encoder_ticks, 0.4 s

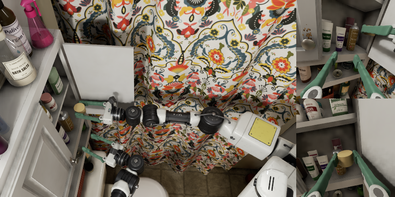R joints 102 -15 -89 36 0 -10 -91, 829 254 1409, 76 65 -1, 65 -76 0, 48. L joints 107 40 -114 112 19 -92 92, 706 304 1307, 92 37 -8, 37 -93 0, 56. Torso joints 569. Camera 217 429 2357, 39 -40 -83, -67 -75 4
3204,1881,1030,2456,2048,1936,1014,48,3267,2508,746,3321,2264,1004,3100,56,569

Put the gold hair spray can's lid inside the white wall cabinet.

3271,1934,1064,2597,2040,1848,977,33,3357,2531,754,3383,2184,967,3162,56,526
